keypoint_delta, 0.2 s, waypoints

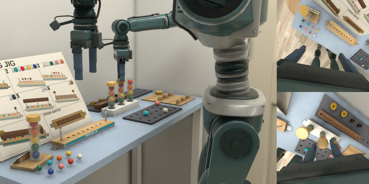R -72 285 1495, 0 100 0, -20 0 98, 45. L -150 181 1029, 0 100 0, 20 0 98, 110. Base. Camera 431, 0 23 97, 100 0 0

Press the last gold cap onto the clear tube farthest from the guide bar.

R513481519499500499499501499 L500500500 B500500500
